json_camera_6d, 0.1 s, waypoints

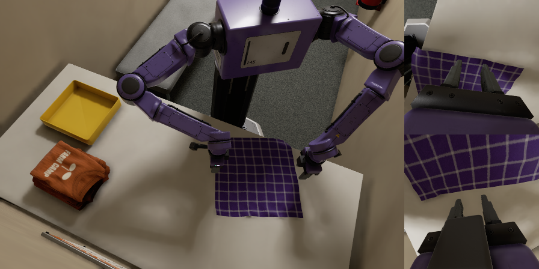R 51 120 1109, -3 48 88, 1 88 -48, 44. L 401 146 1103, -2 48 88, 1 88 -48, 44. Base. Camera 1093, 2 -49 -87
{"right": {"position": [0.051, 0.120, 1.109], "rotation": [1.000, 0.004, 0.031, 0.012, 0.877, -0.481], "gripper": 0.044}, "left": {"position": [0.401, 0.146, 1.103], "rotation": [1.000, 0.005, 0.025, 0.007, 0.875, -0.483], "gripper": 0.044}, "base": [0.000, 0.000, 0.000]}

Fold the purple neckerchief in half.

{"right": {"position": [0.073, 0.152, 1.138], "rotation": [0.999, -0.024, 0.038, 0.039, 0.874, -0.485], "gripper": 0.044}, "left": {"position": [0.384, 0.161, 1.140], "rotation": [1.000, 0.024, 0.014, -0.014, 0.871, -0.491], "gripper": 0.044}, "base": [0.000, 0.000, 0.000]}
